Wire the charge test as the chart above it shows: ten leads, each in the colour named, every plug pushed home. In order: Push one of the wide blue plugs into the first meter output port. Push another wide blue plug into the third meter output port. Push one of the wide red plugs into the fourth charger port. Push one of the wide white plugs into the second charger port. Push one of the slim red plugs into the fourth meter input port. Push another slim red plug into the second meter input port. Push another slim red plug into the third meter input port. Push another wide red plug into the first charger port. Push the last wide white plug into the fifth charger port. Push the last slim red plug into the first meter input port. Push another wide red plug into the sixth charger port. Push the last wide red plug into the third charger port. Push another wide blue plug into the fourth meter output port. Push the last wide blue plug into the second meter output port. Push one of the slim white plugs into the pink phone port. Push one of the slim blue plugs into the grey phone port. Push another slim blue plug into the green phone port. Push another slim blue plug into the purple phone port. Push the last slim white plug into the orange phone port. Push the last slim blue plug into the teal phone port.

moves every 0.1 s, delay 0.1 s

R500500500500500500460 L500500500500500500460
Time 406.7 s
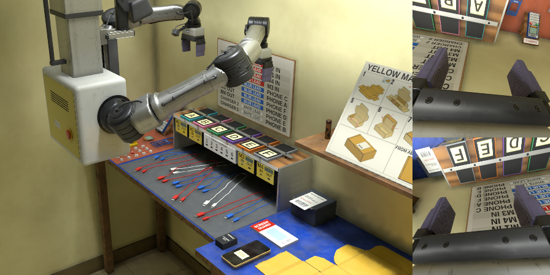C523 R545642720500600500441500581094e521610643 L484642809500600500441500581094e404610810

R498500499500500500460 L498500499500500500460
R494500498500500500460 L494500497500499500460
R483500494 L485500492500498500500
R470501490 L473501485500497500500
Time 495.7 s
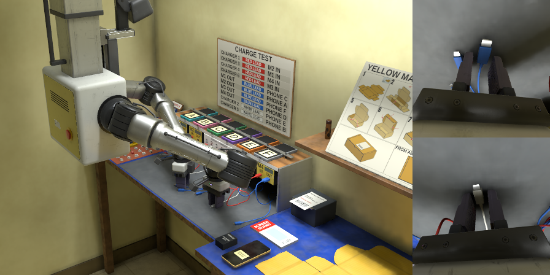C523 R508758689500600500431500572023e524682614 L475756726500600499532501595027e440679792

R500500499
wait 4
R500499498
hold
hold
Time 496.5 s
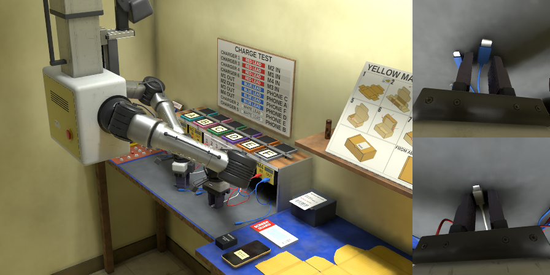C523 R508758689500600500431500572023e524683613 L475756726500600498532502595027e439679793

hold
L500503500502500500495
L500500501
R500500500 L500498501
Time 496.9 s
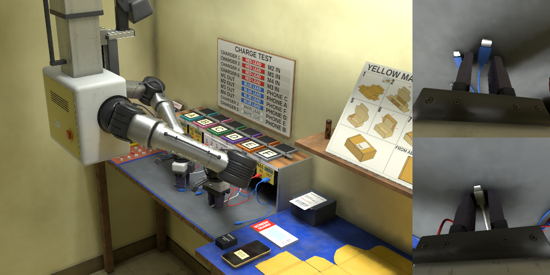C523 R508758688500600500431500572023e524682613 L475756726500600499532501595027e439679793

L500497501
hold
L500501500
L500503500
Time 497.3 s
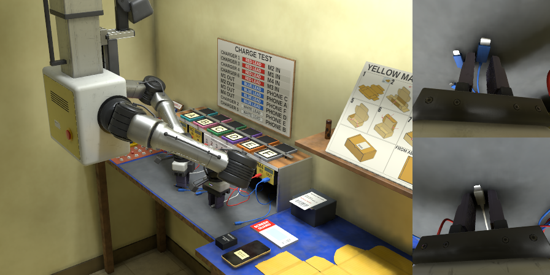C523 R508758688500600500431500572023e524682613 L475756726500600500532500595022e440678792

L500505500
L500505500
L500504500
L501502500
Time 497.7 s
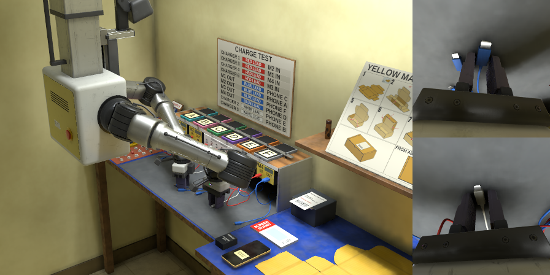C523 R508758688500600500431500572023e524682613 L475757726500600500532500595022e440679792

hold
L500501500
hold
hold
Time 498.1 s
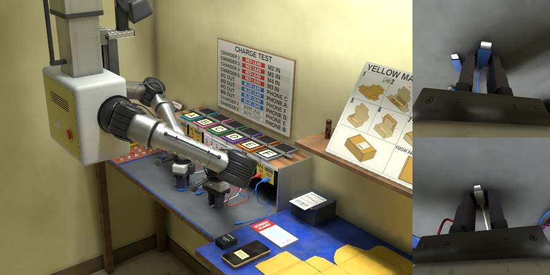C523 R508758688500600500431500572023e524682613 L475758726500600500532500595022e440679792

hold
L500500501500500500478
hold
L500500500
hold
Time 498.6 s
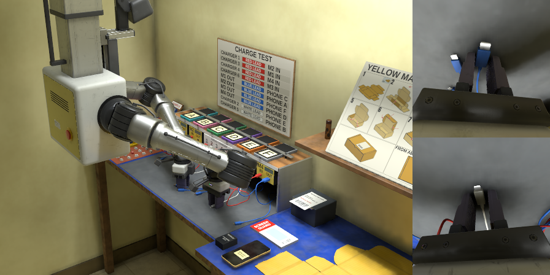C523 R508758688500600500431500572023e524682613 L475758726500600500532500595017e439679792

hold
hold
L500498500
L500496500
L500489501500497500500
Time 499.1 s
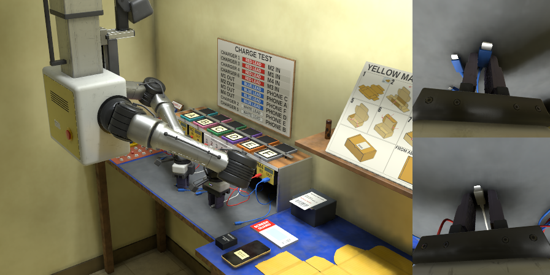C523 R508758688500600500431500572023e524682613 L475758726500600500532500595015e440679792

L499480501500493500500
L498472503500483501500
L496469505500469501500
L494467509500458500500
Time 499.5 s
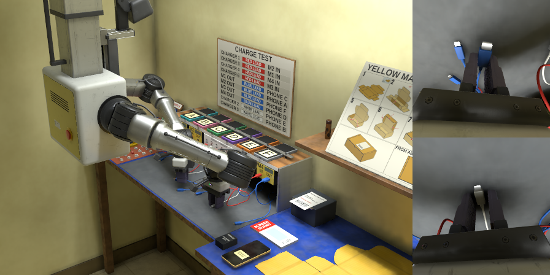C523 R508758688500600500431500572023e524682613 L475748727500600500513500599015e438674796

L491466511500451500500
L490466513500447500500
L490467514500446500500
L491471514500446501500e486490516
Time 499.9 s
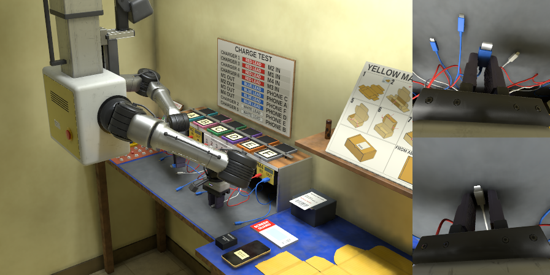C523 R508758688500600500431500572023e524682613 L471733732500600500441500581015e432670803

L490478514499446501500
L490486514500446500500
L490494514500446500500
L490499514500447500500
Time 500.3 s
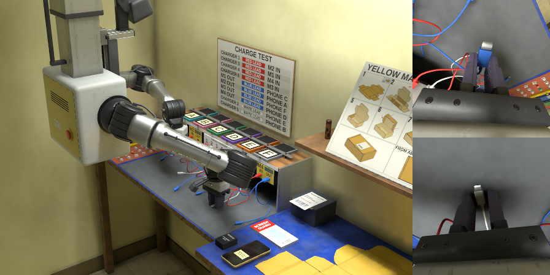C523 R508758688500600500431500572023e524683613 L467724737500600500402500522015e427669808

L490500514500446500500
L493500516500446500500
L496501518500447501500e483504511
L502500523500446501500
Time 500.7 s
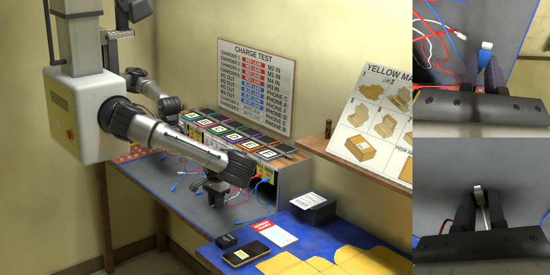C523 R508758688500600500431500572023e524683613 L463724744500600500417500444015e419673813

L509500528500446500500
L515501530500446500500
L518502530501447500500
L519504526501449500500
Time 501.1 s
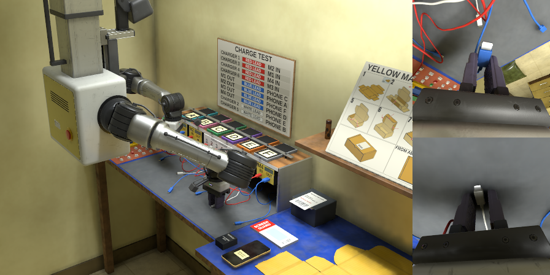C523 R508758688500600500431500572023e524683613 L467724757500600500495500400015e411676817

L518508520500453500500
L513508513500463500500
L507506507500477500500
L504502503500490499500
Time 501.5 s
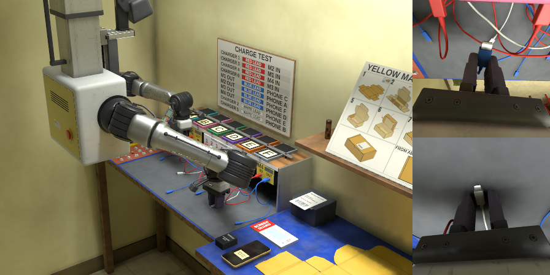C523 R508758688500600500431500572023e524683613 L473727765499600500552500414015e410679816

hold
hold
L500501500500500500500
hold
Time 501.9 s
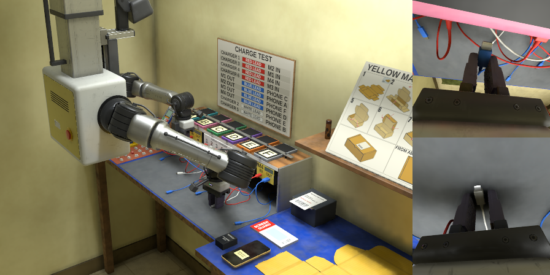C523 R508758688500600500431500572023e524683613 L474727765500600500559500419015e410679816

hold
hold
hold
L503501502
L506502504
